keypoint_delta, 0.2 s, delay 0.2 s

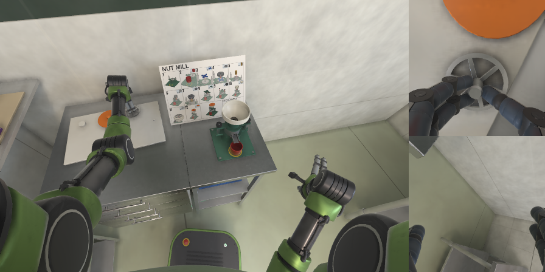R 415 670 256, 42 62 66, 33 -78 52, 126, tips 0 -75 146, 12 74 147, -12 74 147. L -402 739 662, 0 100 0, -49 0 87, 8, tips 0 14 145, 12 -13 146, -12 -9 146. Base. Camera 778, 0 84 55, 100 0 0

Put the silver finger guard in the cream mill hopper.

R500500500500500500500500500t500500500i500500500m500500500 L500476499504501494497501508t500494497i500508498m500505498 B500500500
